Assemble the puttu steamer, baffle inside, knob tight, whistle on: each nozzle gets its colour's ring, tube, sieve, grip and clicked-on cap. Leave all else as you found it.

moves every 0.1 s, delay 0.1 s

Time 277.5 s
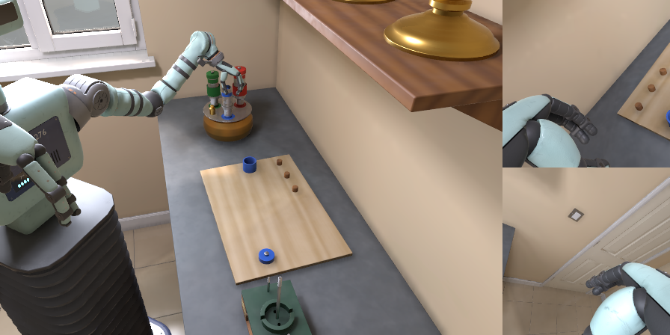C539 R444573327500600500591500458081t513490603i518589604m503590605e366575325 L486669573503598478400503500033t513483605i520438606m506438605e413667550

L513532464484492498500e501531474
L513533465485493498500e502529471
L513533465485492498500e502528468
L512535465485492499500e501526465
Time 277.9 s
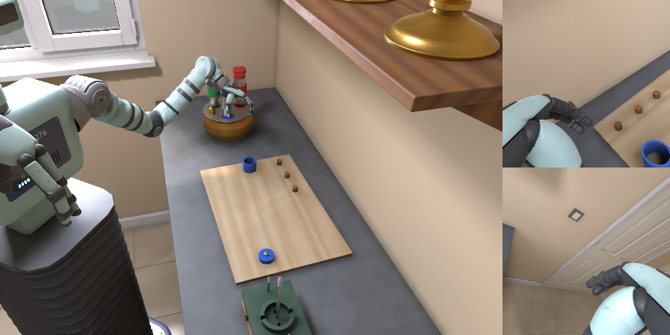C539 R444573327500600500591500458081t513490603i518589604m503590605e366575326 L493684556510590457401504486060t513497605i520425606m506424605e414680538

L511536467486493499500e501523465
L511535469487493498500e501520465
L510532473489494499500e500516469
L508528478491495499500e500512475
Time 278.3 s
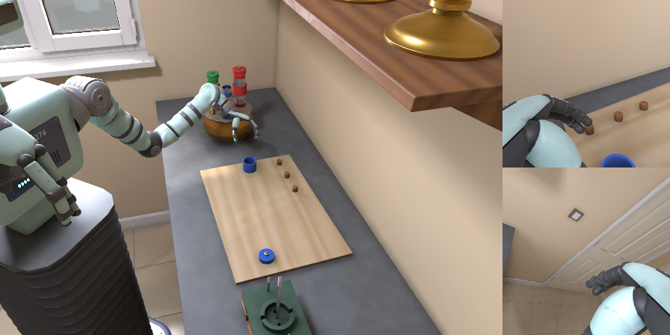C539 R444573327500600500591500458081t513490603i518589604m503590605e366575326 L499700542517578440403502475061t513498605i520424606m506424605e414690523

L504521486494497499500e500508482
L501514492497498499500
L500506497499499500500
hold
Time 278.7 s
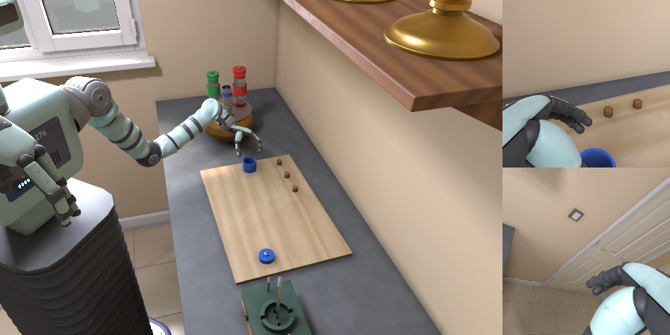C539 R444573327500600500591500458081t513490603i518589604m503590605e366575326 L501709536520573435405500470061t513498605i520424606m506424605e414694514

hold
hold
hold
L499503500
L499509500
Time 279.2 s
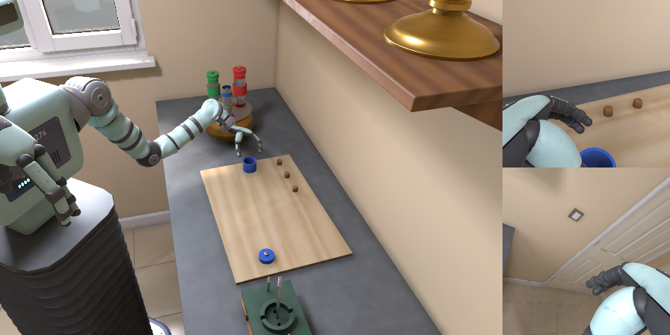C539 R443573327500600500591500458081t513490603i518589604m503590605e366575326 L501709536520573435405500470061t513498605i520424606m506424605e414694514

L498515500
L499519500t500498500i500501500m500503500
L499517499t500495500i500503500m500505500
L499511499
